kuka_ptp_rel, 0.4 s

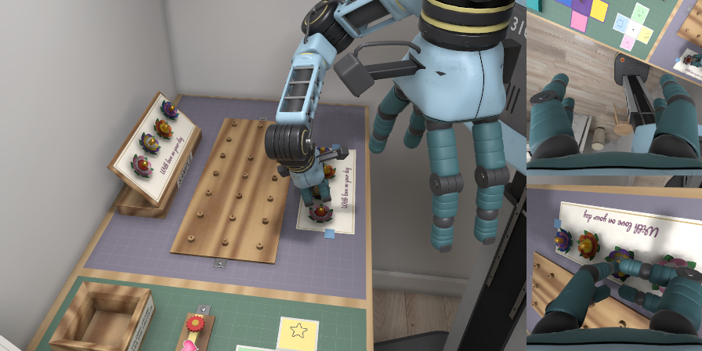R joints 40 49 -80 109 -120 107 161, 263 -268 36, -41 -40 -82, 4 89 -45, 0, tips 1 0 132, 19 13 106, -19 13 105, -19 -12 106. L joints 140 63 -105 124 -54 103 -28, 330 221 441, 0 0 -100, 0 -100 0, 112, tips 19 66 131, 19 -66 131, -19 -66 131, -19 66 131. Torso joints 787. Base. Camera 534 523 715, -15 -77 -62, -98 20 -2

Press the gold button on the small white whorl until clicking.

R: PTP_REL {A1 -0.58, A2 -0.94, A3 -0.52, A4 -1.88, A5 -0.86, A6 -1.17, A7 -0.54}
L: PTP_REL {A1 -0.14, A2 -0.44, A3 -0.05, A4 -0.39, A5 -0.03, A6 -0.09, A7 -0.05}
